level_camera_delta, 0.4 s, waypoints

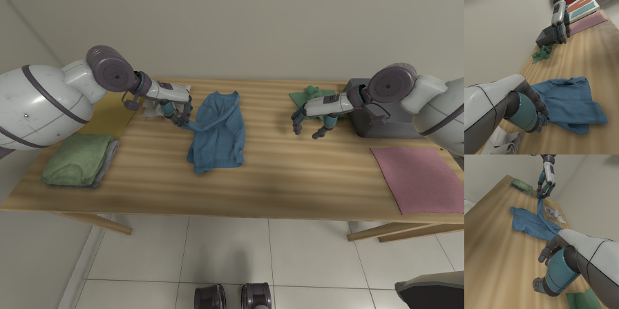R 268 480 404, 0 100 1, -90 -1 43, 40, tips 21 28 153, 30 88 154, 5 89 154. L -176 457 435, -1 100 0, -83 -1 -56, 0, tips 20 -46 154, 32 -62 155, 6 -61 155. Base. Head -5 57. Camera 1386, 0 84 54, 100 0 0

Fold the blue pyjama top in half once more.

R500500500500500500499t500500500m500500500 L540487488500505500500t505469488i497520491m501510494 B500500500 E501500
